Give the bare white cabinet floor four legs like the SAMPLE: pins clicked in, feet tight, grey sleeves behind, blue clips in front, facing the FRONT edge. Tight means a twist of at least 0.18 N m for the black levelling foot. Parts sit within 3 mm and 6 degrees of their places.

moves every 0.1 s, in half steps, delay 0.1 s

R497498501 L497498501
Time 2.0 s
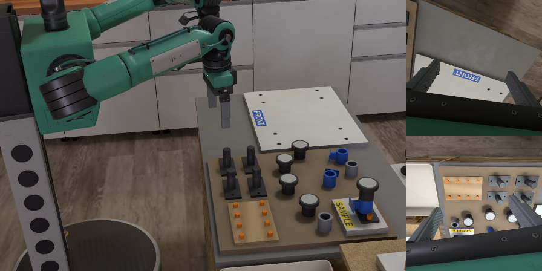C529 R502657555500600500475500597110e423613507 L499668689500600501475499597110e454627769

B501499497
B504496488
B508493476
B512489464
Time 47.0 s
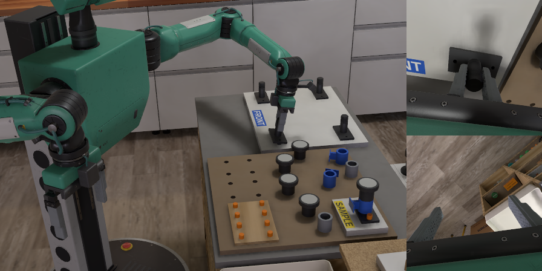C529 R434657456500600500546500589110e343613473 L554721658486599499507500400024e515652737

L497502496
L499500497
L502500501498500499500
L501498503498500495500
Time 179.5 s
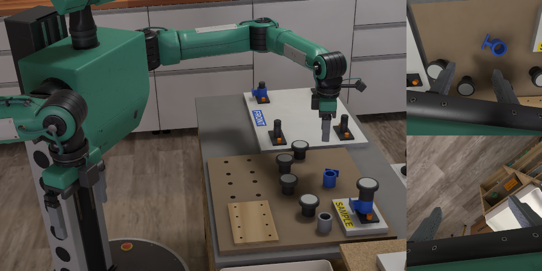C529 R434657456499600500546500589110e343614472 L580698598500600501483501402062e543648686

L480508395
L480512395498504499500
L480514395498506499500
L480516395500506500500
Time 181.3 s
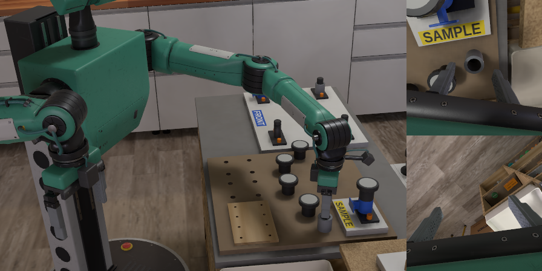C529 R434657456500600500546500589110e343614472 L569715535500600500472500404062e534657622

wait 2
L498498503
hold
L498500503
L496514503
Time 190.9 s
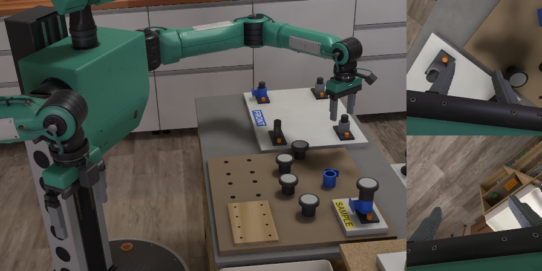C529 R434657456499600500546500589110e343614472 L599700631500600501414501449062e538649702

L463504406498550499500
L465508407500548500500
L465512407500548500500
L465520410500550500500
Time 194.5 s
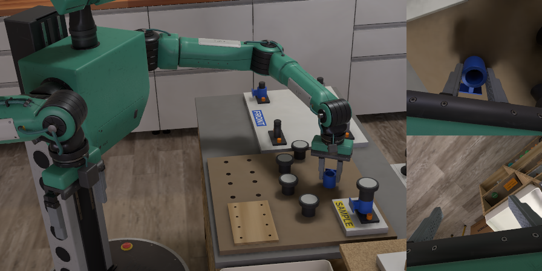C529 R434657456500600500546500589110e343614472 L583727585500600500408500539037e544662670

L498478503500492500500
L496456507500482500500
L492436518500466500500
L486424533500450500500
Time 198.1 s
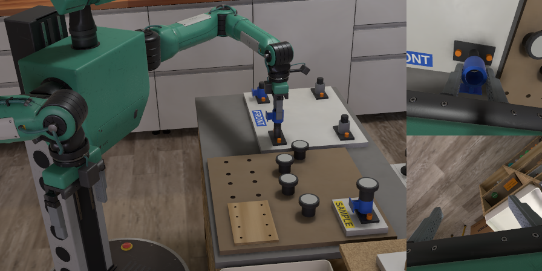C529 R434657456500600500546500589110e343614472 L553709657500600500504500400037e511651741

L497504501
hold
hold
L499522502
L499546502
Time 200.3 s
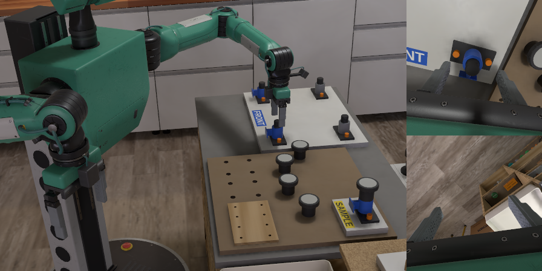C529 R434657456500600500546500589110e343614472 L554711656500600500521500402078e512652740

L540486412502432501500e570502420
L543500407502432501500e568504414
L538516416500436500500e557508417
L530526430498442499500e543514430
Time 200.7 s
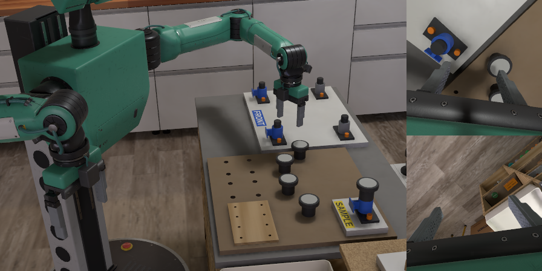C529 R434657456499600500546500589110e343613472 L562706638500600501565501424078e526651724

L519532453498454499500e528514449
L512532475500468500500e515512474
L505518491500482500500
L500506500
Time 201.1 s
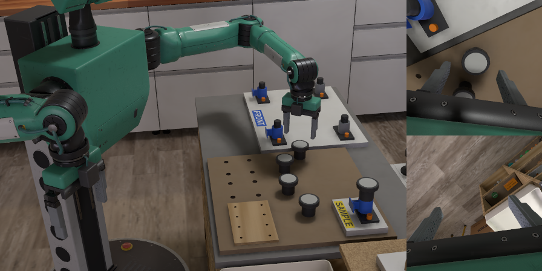C529 R434657456500600500546500589110e343614472 L567713627500600500588500452078e532654714

hold
hold
L499514502
L499532502
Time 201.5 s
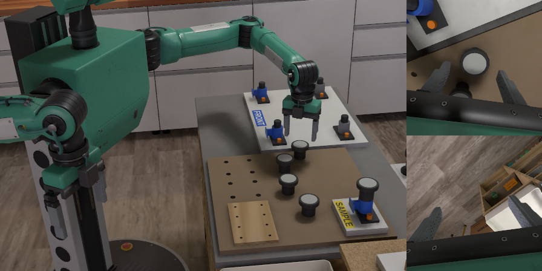C529 R434657456500600500546500589110e343614472 L567713627500600500589500454078e533654713

L499540502
L499538502
L497532501
L497522501
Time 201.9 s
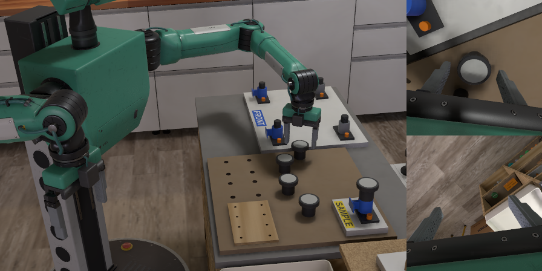C529 R434657456500600500546500589110e343614472 L567721627500600500589501454078e533657713

L499510502
L499502502
hold
hold
L499498502498500499466
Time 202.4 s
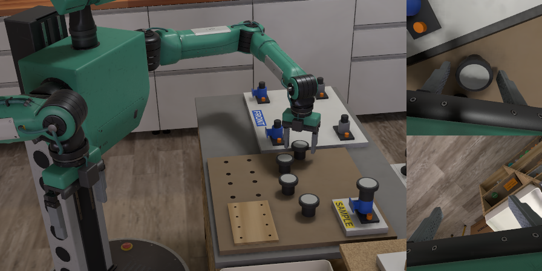C529 R434657456500600500546500589110e343614472 L567725627500600500589500454078e533658713

hold
hold
hold
L499486502500498500500
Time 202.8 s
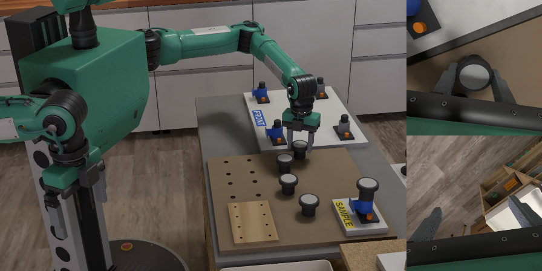C529 R434657456500600500546500589110e343614472 L567725627500600500589500454055e532658713

L498466503500494500500
L498442512500486500500
L494424527500478500500
L493416549500472500500
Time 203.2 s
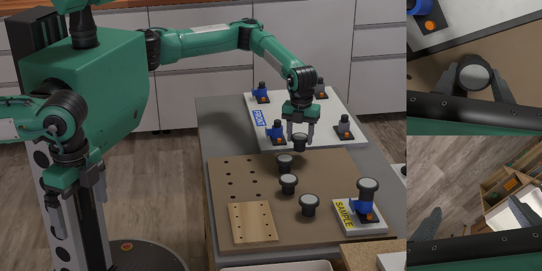C529 R434657456499600500546500589110e343614472 L567716628500600500592500461055e532656714

Re503498499 L489424569502470501500e468468553
L486440586502468501500
L485458597500468500500
L484474603500468500500
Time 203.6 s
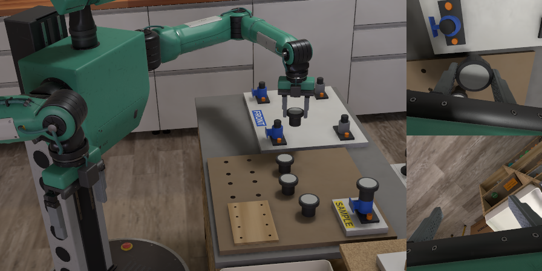C529 R434657456500600500546500589110e343614472 L565701644500600500599500483055e525650726

L484488608502468501500
L484496608502468501500
L484498608500468500500
L484498608500470500500
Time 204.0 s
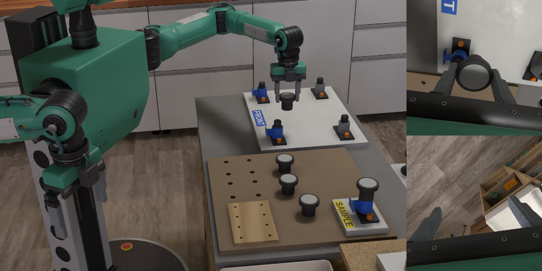C529 R434657456499600500546500589110e343614472 L561699667500600500600500508055e510649742

L484498608500470500500
L484498608500468500500
L484498608500468500500
L484500608502468501500
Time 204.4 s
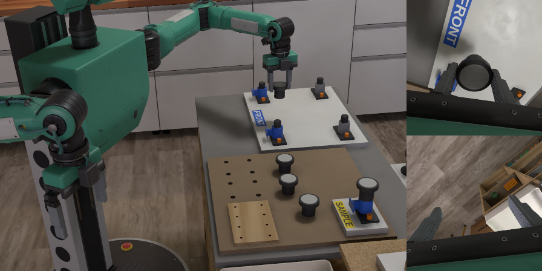C529 R434657456500600500546500589110e343614472 L558699691500600499595500531055e492649754

L485500606502468501500e430502532
L485502606500468500500e432506528
L484502608500468500500e432502524
L484502603501470498500e440496517
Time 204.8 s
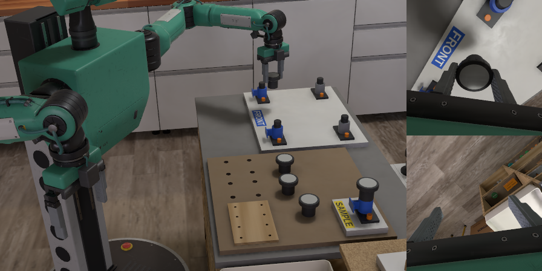C529 R434657456499600500546500589110e343614472 L554700714500600499585500553055e476649761

L484504594503472499500e448500515
L487506577502476501500
L491508557500482500500
L494506536500490500500
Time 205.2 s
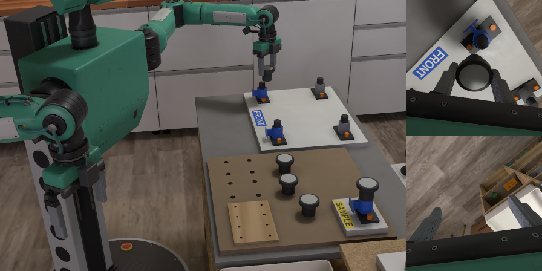C529 R434657456499600500546500589110e343614472 L552701733500600500573500569055e465648764

L496502516
hold
hold
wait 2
L498498499
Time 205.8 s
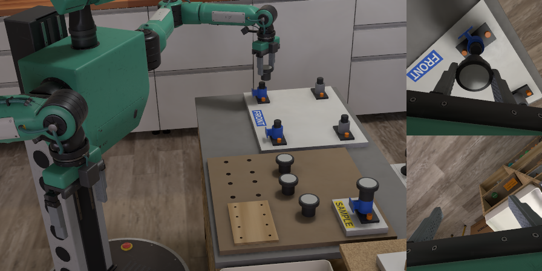C529 R434657456499600500546500589110e344614472 L551702736500600500571500571055e462648765

hold
L498498499
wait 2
L488506509500492500500
L478516520500484500500
L478518520500482500500
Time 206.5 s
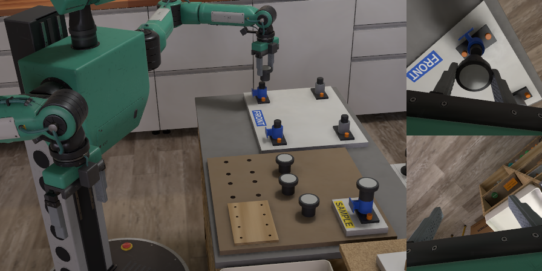C529 R434657456499600500546500589110e344614472 L550703737500600500568500573055e462648765

L487516511501482498500
L494518503500482500500
L497518501500484500500
L497510501500490500500
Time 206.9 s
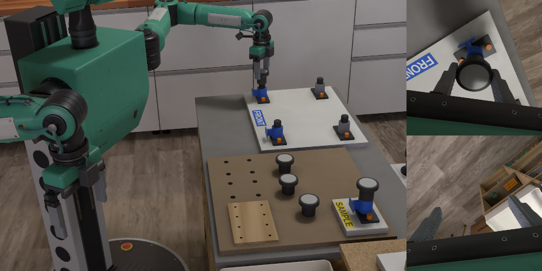C529 R434657456499600500546500589110e344614472 L547708739500600500557500582055e458647766

hold
hold
hold
L498502499e502510501
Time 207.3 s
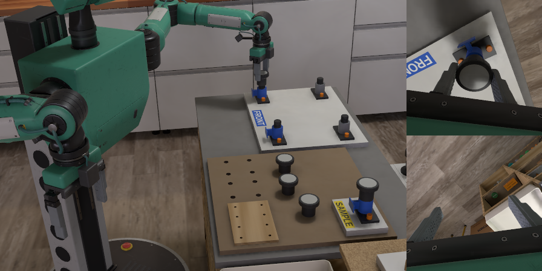C529 R434657456499600500546500589110e344614472 L547709740500600500555500584055e458647766

L498506499e503508499
L500506500
L499504502500508500500
L498500499500544500500
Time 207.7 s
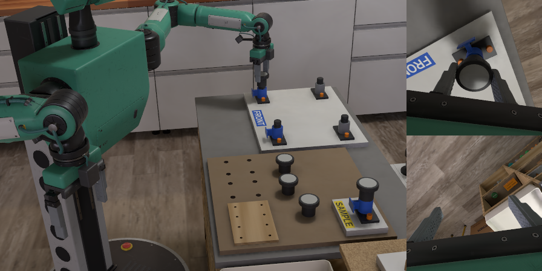C529 R434657456499600500546500589110e344614472 L548710740500600500556500583055e458648766

L498500499500580500500
L498502499500598500500e502504501
L497502501501604498500
L497502501501604498500
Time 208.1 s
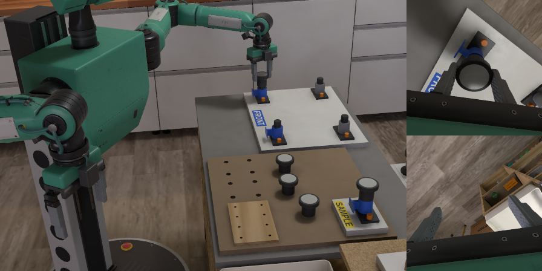C529 R434657456499600500546500589110e344614472 L548710740500600500593500538055e459648765

L498502499500602500500e502504501
L498502499500602500500
L498502499498604499500
L498502499498604499500e500498500
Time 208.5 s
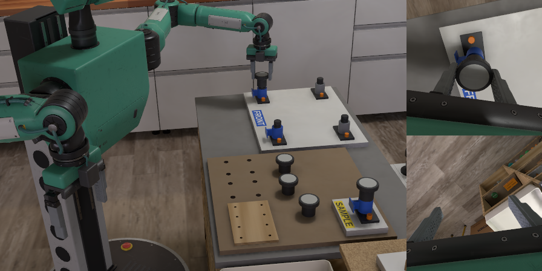C529 R434657456499600500546500589110e344614472 L547710740500600500592500462055e459648765

L498502499500604500500
L498502499498604499500e497502501
L498502499498602499500
L498502499498602499500e497502501
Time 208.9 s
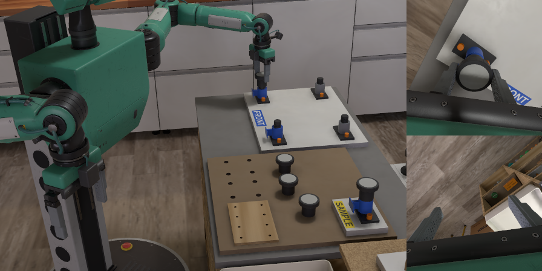C529 R434657456499600500546500589110e344614472 L547710740500600500539501408055e459647765

L498502499498604499500
L498502499498604499500e497502501
L498502499498602499500
L498502499498604499500e500502500
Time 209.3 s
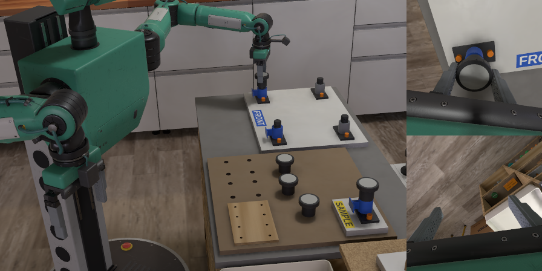C529 R434657456499600500546500589110e344614472 L548710740500600501463501407055e459647765

L498502499498604499500
L498502499498604499500e500502500
L498502499498602499500
L498502499499602502500e502506501
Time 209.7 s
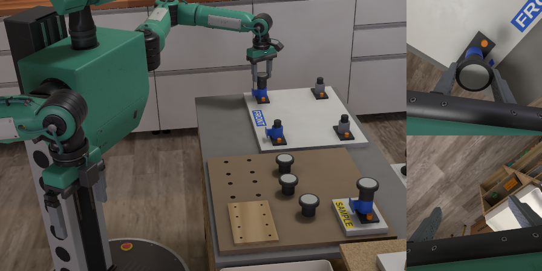C529 R434657456499600500546500589110e344614472 L548710740500600501408501460055e458647765

L498502499500602500500
L498502499500604500500
L498502499499604502500e502504501
L498502499499604502500
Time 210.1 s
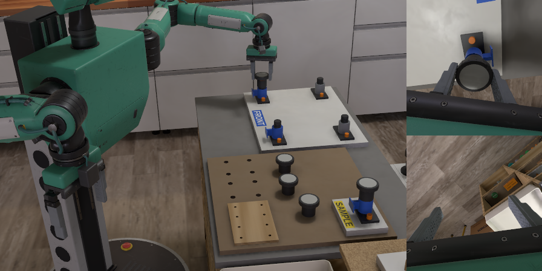C529 R434657456499600500546500589110e344614472 L548711740500600500406500535055e458647766

L498502499500604500500
L497502498500602500500e500498500
L497502501500602500500
L497502501500604500500e500502500
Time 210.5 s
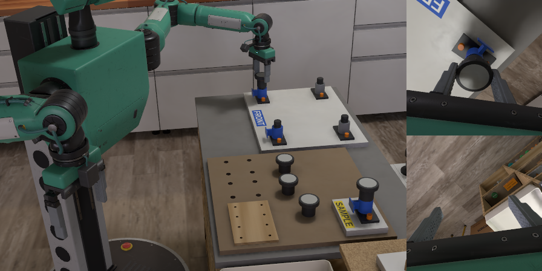C529 R434657456500600500546500589110e344614472 L548711740500600500458500591055e458647765

L497502501500596500500
L498502499500560500500
hold
hold
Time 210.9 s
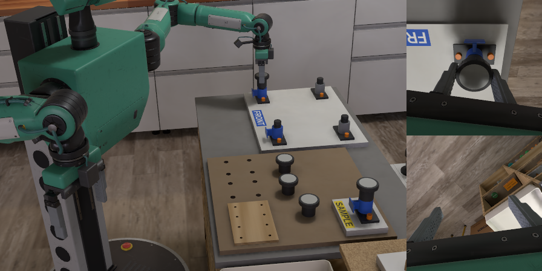C529 R434657456499600500546500589110e344614472 L548711740500600500513500599055e458647765

L498502499500500500500
hold
L497498501
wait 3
L498500499500492500514
L498502499500482500500
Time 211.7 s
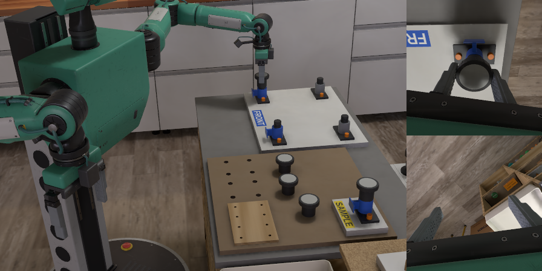C529 R434657456499600500546500589110e344614472 L548711740500600500513500599055e458647765

L498502499500472500500
L497500501500460500500
L497498501500434500500e500500500
L500498500500408500500
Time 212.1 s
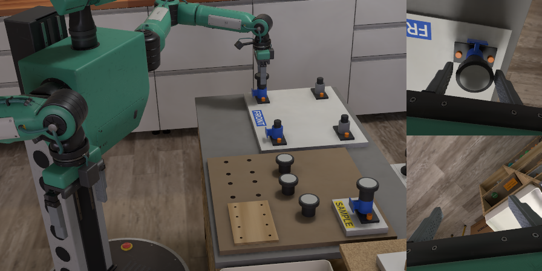C529 R434657456499600500546500589110e344614472 L547711739500600500492500600069e458647765

L500498500500396500500e502506501
L499498502500392500500
L497498501500392500500
L497498501500394500500e500500500
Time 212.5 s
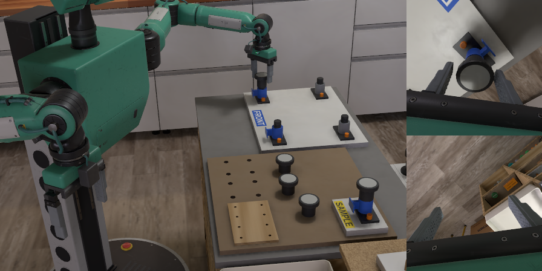C529 R434657456499600500546500589110e344614472 L548711740500600500427500568069e459647765

L498498499500394500500
L498498499500394500500e500502500
L500498500500392500500
L499498502500392500500e500500500
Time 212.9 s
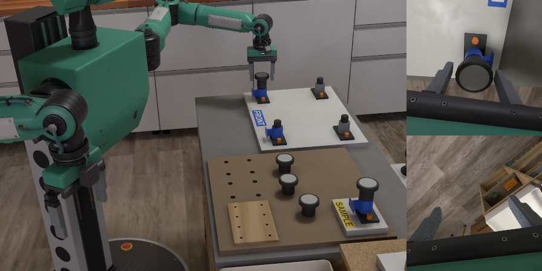C529 R434657456499600500546500589110e344614472 L548711739500600500400500494069e459647765

L497498501500394500500
L497498501500394500500e497502501
L498498499501392498500
L500498500501392498500e502506501
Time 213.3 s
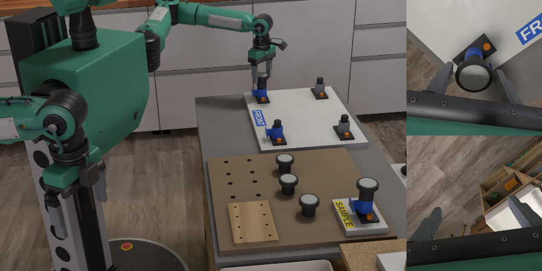C529 R434657456499600500546500589110e344614473 L548711739500600500435500424069e459647765

L499498502500394500500
L498498499498394499500
L497500501500394500500e500502500
L498498499500394500500
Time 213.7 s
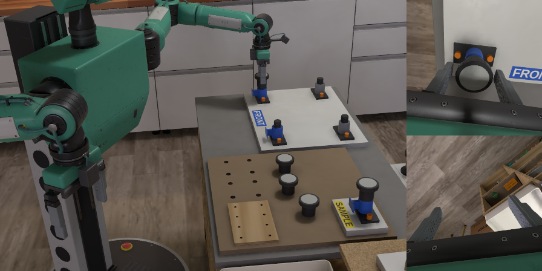C529 R434657456499600500546500589110e343614472 L548711740500600500510500401069e459646765

L500498500500392500500
L499498502500392500500e500498500
L497498501500392500500
L498496499500394500500e502506501
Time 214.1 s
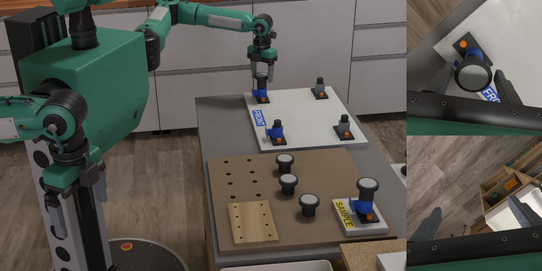C529 R434657456499600500546500589110e344614472 L548711740500600500579500439069e459646765

L498496499500394500500
L500498500498394499500
L497500501500394500500e500502500
L497498501500392500500
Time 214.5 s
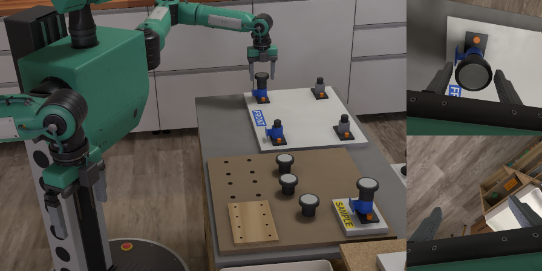C529 R434657456499600500546500589110e343614472 L548711739500600500599500514069e459646765

L497498501500392500500
L499498502500400500500e500500500
L500498500500438500500
hold
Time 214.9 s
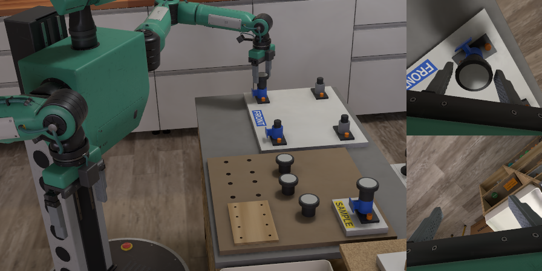C529 R434657456500600500546500589110e344614472 L548711740500600500560499580069e459646765

hold
L497500501498500499500
hold
L497498501500500500500
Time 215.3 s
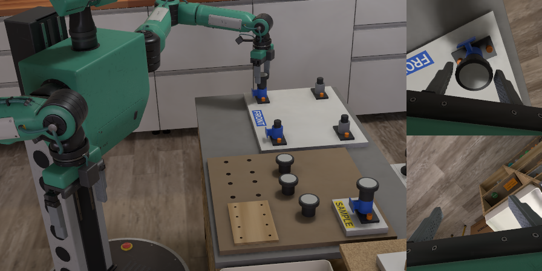C529 R434657456499600500546500589110e344614473 L548711740500600500552500586069e459647765

L498498499500500500475
hold
hold
hold
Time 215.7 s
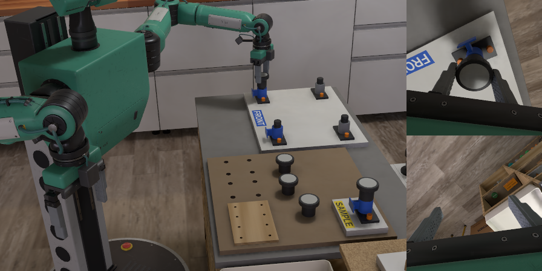C529 R434657456499600500546500589110e344614473 L548711739500600500552500586055e459647765

L497498501500508500500
L497498501500544500500
L497498501500582500500e502504501
L499498502500600500500
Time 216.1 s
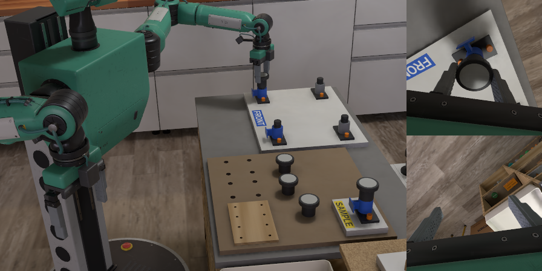C529 R434657456499600500546500589110e344614473 L548711739500600500563500577054e459646765

L499498502500602500500
L497498501501604498500e500504500
L497498501501604498500
L500498500501604498500
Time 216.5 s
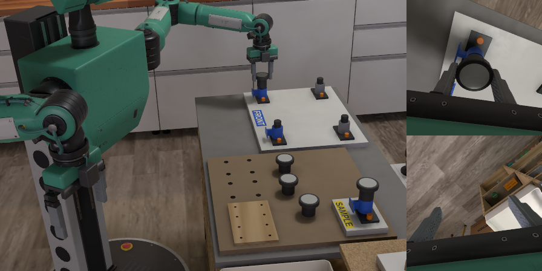C529 R434657456500600500546500589110e343614472 L548711739500600500599500512054e459647765

L500498500501604498500e500500500
L500498500501604498500
L500498500499604497500e497504501
L500498500499604497500
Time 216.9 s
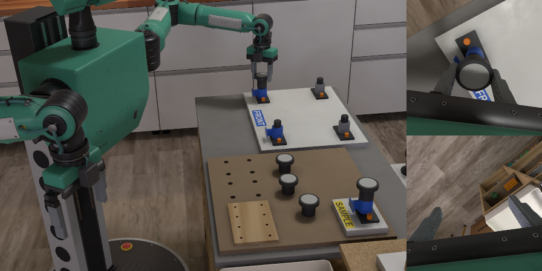C529 R434657456499600500546500589110e344614472 L547711740499600500579501439054e459647765

L500498500499602497500
L500498500499604497500e497502501
L501498498499604497500
L501498498499604497500e497504501
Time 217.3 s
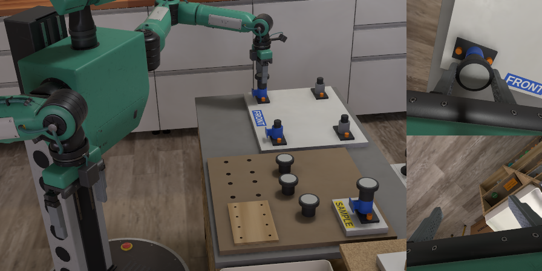C529 R434657456499600500546500589110e344614472 L547711740499600500513500401054e459646765

L501498498499604497500
L499500497498604499500e497504501
L499500497498604499500
L499500497498604499500
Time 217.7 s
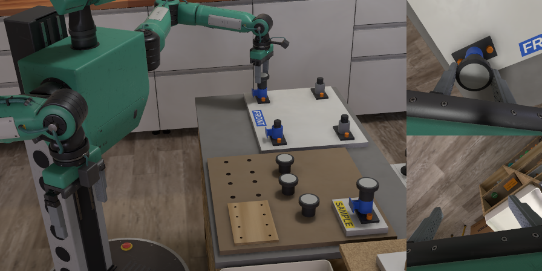C529 R434657456499600500546500589110e344614472 L547711740500600501439500420054e459647765

L499500497498604499500e500502500
L499500497498604499500
L497500496498604499500
L497500496500604500500e500500500
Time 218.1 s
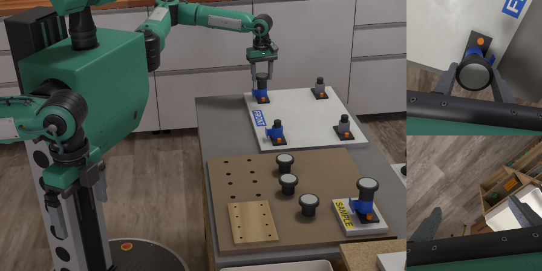C529 R434657456499600500546500589110e344614472 L548711740500600500401500486054e459647765

L497500496500604500500
L497500496500604500500e502508501
L497500496500604500500
L497500496500604500500
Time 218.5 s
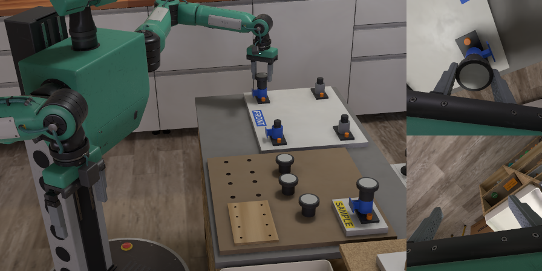C529 R434657456499600500546500589110e344614472 L548711740500600500420500560054e459647765

L497500498500604500500e500502500
L497500498500604500500
L497500498500596500500
L497500498500560500500
